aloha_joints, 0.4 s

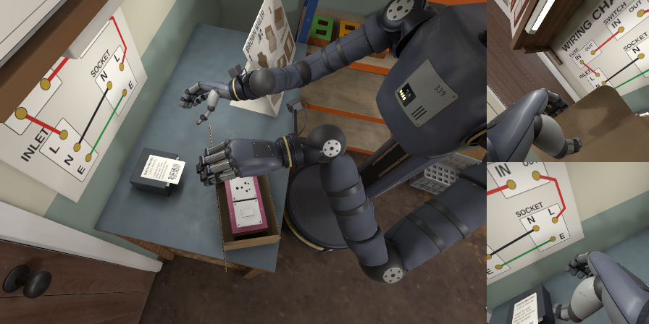R joints 38 17 -32 102 -11 -82 112, 686 -159 182, 73 36 -58, 45 -89 0, 62, tips 15 9 124, 21 85 126, 4 86 125, -12 86 121, -28 88 109. L joints 53 21 -41 112 1 -78 44, 652 91 293, 64 -4 -77, -77 5 -64, 49, tips 15 -15 124, 21 -79 126, 4 -79 125, -13 -79 122, -27 -81 109. Torso joints 715. Base. Camera 669 313 751, -15 -44 -89, -97 22 5
[0.919, 0.374, -0.716, 1.949, 0.025, -1.354, 0.772, 0.51, 0.015, -0.015, 0.124, 0.021, -0.079, 0.126, 0.004, -0.079, 0.125, -0.013, -0.079, 0.122, -0.027, -0.081, 0.109, 0.668, 0.289, -0.559, 1.776, -0.195, -1.429, 1.963, 0.64, 0.015, 0.009, 0.124, 0.021, 0.085, 0.126, 0.004, 0.086, 0.125, -0.012, 0.086, 0.121, -0.028, 0.088, 0.109, 0.715, 0.000, 0.000, 0.000]

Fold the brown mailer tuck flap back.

[0.795, 0.392, -0.745, 1.937, -0.198, -1.140, 0.866, 0.50, 0.015, -0.015, 0.124, 0.021, -0.079, 0.126, 0.004, -0.078, 0.126, -0.013, -0.079, 0.122, -0.027, -0.081, 0.109, 0.667, 0.289, -0.560, 1.777, -0.195, -1.429, 1.963, 0.65, 0.015, 0.009, 0.124, 0.021, 0.085, 0.126, 0.004, 0.086, 0.125, -0.012, 0.086, 0.121, -0.027, 0.088, 0.109, 0.715, 0.000, 0.000, 0.000]
